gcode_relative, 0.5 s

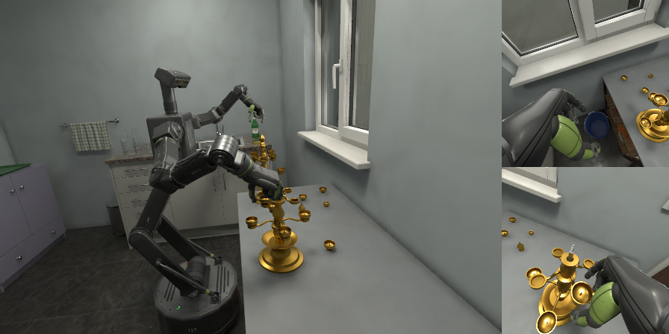R 411 -613 265, 3 35 -94, 100 -3 2, 42, tips 15 8 124, 15 86 126, 7 44 74, -10 41 65, -21 39 59. L 476 257 414, -12 -36 -92, -98 -11 17, 41, tips 15 -8 124, 15 -85 126, 6 -44 74, -10 -40 66, -21 -39 59. Base. Camera 333 -1309 572, 5 96 -28, 99 -8 -8

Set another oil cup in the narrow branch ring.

T1 G91 G1 X19.3 Y18.4 Z44.2 A-0.5 B0.5 C0.0 S41.6
T1 M100 (ring) 0.0 -0.7 1.2
T2 G91 G1 X0.0 Y0.0 Z0.0 A0.0 B0.0 C0.0 S41.3
